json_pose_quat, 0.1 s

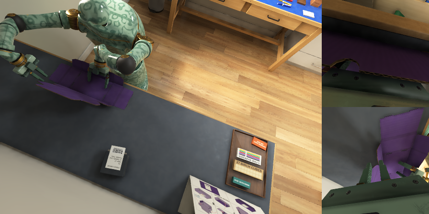R 585 -194 934, -3 37 -93, -100 -3 3, 22. L 445 32 818, 60 -1 -80, 2 100 0, 110. Base. Camera 848 530 1780, -39 -5 -92, -36 93 10
{"right": {"position": [0.585, -0.194, 0.934], "rotation": [0.122, -0.703, 0.686, 0.143], "gripper": 0.022}, "left": {"position": [0.445, 0.032, 0.818], "rotation": [0.317, 0.007, 0.949, -0.002], "gripper": 0.110}, "base": [0.000, 0.000, 0.000]}

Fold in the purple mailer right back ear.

{"right": {"position": [0.615, -0.214, 0.883], "rotation": [0.159, -0.697, 0.678, 0.169], "gripper": 0.000}, "left": {"position": [0.449, 0.034, 0.809], "rotation": [0.309, 0.001, 0.951, 0.011]}}
